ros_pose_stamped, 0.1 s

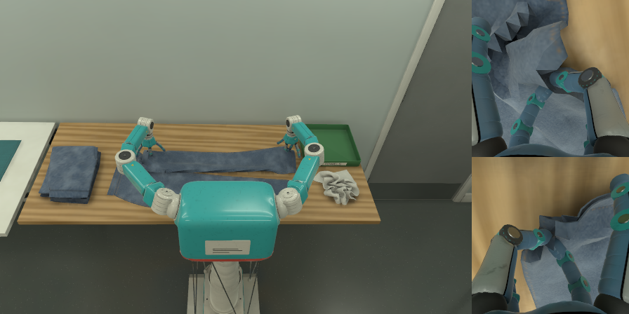R 609 -373 68, 1 -2 -100, -70 71 -1, 0, tips 0 -7 119, 76 0 122, 0 5 118, -81 0 120. L 575 426 67, 0 0 -100, 96 29 0, 0, tips 0 9 120, 76 0 122, 0 -5 118, -78 0 121. Base. Camera -1010 53 1643, 70 -5 -71, -3 -100 4
right_pose: {position: {x: 0.6090, y: -0.3730, z: 0.0680}, orientation: {x: 0.381, y: -0.924, z: 0.008, w: 0.000}}
right_gripper: {position: 0.0000}
right_thumb: {thumb_x: 0.0000, thumb_y: -0.0074, thumb_z: 0.1192}
right_index: {index_x: 0.0760, index_y: 0.0000, index_z: 0.1216}
right_middle: {middle_x: 0.0000, middle_y: 0.0054, middle_z: 0.1179}
right_ring: {ring_x: -0.0807, ring_y: 0.0000, ring_z: 0.1202}
left_pose: {position: {x: 0.5750, y: 0.4263, z: 0.0666}, orientation: {x: -0.595, y: -0.803, z: 0.002, w: 0.001}}
left_gripper: {position: 0.0000}
left_thumb: {thumb_x: 0.0000, thumb_y: 0.0085, thumb_z: 0.1199}
left_index: {index_x: 0.0758, index_y: 0.0000, index_z: 0.1218}
left_middle: {middle_x: 0.0000, middle_y: -0.0048, middle_z: 0.1179}
left_ring: {ring_x: -0.0785, ring_y: 0.0000, ring_z: 0.1209}
base: {forward: 0.0000, left: 0.0000, turn_left: 0.000}

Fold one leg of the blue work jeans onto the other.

right_pose: {position: {x: 0.6089, y: -0.3728, z: 0.0864}, orientation: {x: 0.381, y: -0.924, z: 0.008, w: 0.001}}
right_thumb: {thumb_x: 0.0000, thumb_y: 0.0147, thumb_z: 0.1007}
right_index: {index_x: 0.0757, index_y: 0.0000, index_z: 0.1218}
right_middle: {middle_x: 0.0000, middle_y: -0.0245, middle_z: 0.0888}
right_ring: {ring_x: -0.0846, ring_y: 0.0000, ring_z: 0.1170}
left_pose: {position: {x: 0.5749, y: 0.4264, z: 0.0860}, orientation: {x: -0.595, y: -0.803, z: 0.002, w: 0.001}}
left_thumb: {thumb_x: 0.0000, thumb_y: -0.0154, thumb_z: 0.0999}
left_index: {index_x: 0.0761, index_y: 0.0000, index_z: 0.1216}
left_middle: {middle_x: 0.0000, middle_y: 0.0248, middle_z: 0.0894}
left_ring: {ring_x: -0.0780, ring_y: 0.0000, ring_z: 0.1212}
base: {forward: 0.0002, left: 0.0000, turn_left: 0.000}
